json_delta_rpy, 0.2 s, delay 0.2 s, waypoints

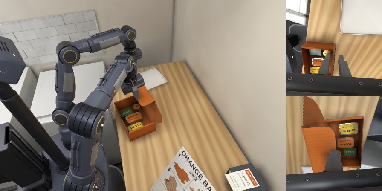R 427 51 237, 17 0 -98, -98 1 -17, 0. L 496 261 237, -2 -9 -100, 100 -2 -2, 20. Base. Camera 209 -588 933, 26 65 -72, 90 -43 -6

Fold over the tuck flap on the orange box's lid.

{"right": {"position": {"x": 20.0, "y": -0.9, "z": -39.7}, "rotation": {"roll": -0.3, "pitch": 0.0, "yaw": 0.3}}, "left": {"position": {"x": -0.1, "y": -0.2, "z": 0.0}, "rotation": {"roll": -0.3, "pitch": -0.2, "yaw": 0.1}}, "base": {"forward": 0.7, "left": 0.7, "turn_left": 0.0}}
